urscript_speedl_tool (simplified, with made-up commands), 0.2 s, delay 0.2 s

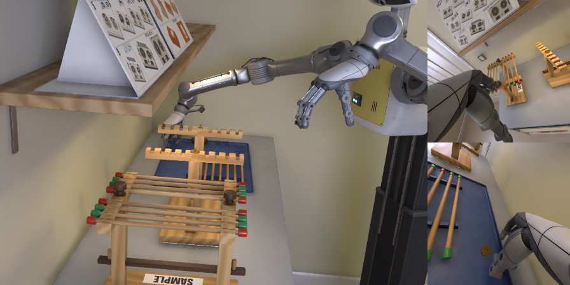R -134 709 2085, 0 100 -2, -61 -1 -79, 21, tips 15 25 122, 17 77 123, 6 47 80, -11 43 71. L 275 294 1113, 0 100 0, 96 0 28, 104, tips 9 10 133, 25 -112 135, 6 -113 135, -11 -113 131. Base. Camera 755, 2 31 95, 100 -6 0

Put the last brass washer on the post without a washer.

right: speedl(in_tool([0.001, -0.001, -0.002, 0.00, 0.00, 0.00]), a=5)
right: rq_move(203)
right: set_thumb([0.000, 0.000, 0.000])
right: set_index([0.000, 0.000, 0.000])
right: set_middle([0.000, 0.000, 0.000])
right: set_ring([0.000, 0.000, 0.000])
left: speedl(in_tool([-0.001, 0.003, -0.001, 0.00, 0.00, 0.00]), a=5)
left: rq_move(0)
left: set_thumb([0.000, 0.000, 0.000])
left: set_index([0.000, 0.000, 0.000])
left: set_middle([0.000, 0.000, 0.000])
left: set_ring([0.000, 0.000, 0.000])
set_base([0.000, 0.000, 0.00])
